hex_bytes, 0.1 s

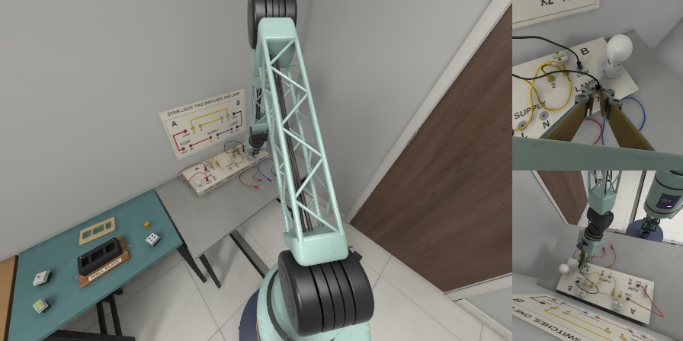R -21 750 964, -10 81 57, 99 3 13, 11. Base. Camera 1631, 0 69 72, 100 0 0

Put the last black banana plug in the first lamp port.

7FB803807800800800FFD800800800
